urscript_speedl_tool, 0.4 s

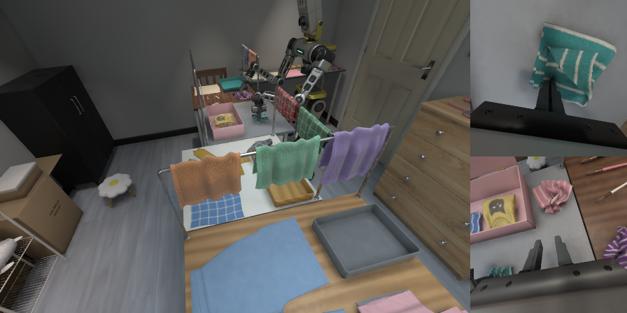R 14 624 1665, -56 82 -12, -20 1 98, 26. L 141 783 1405, 0 100 -1, 98 0 20, 3. Base. Camera 1583, -4 64 77, 100 6 0

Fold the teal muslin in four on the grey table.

speedl(in_tool([0.000, 0.000, 0.000, 0.00, 0.00, 0.00]), a=5) # right
rq_move(196) # right
speedl(in_tool([0.000, -0.002, -0.013, 0.00, 0.00, 0.00]), a=5) # left
rq_move(243) # left
set_base([0.000, 0.000, 0.000])
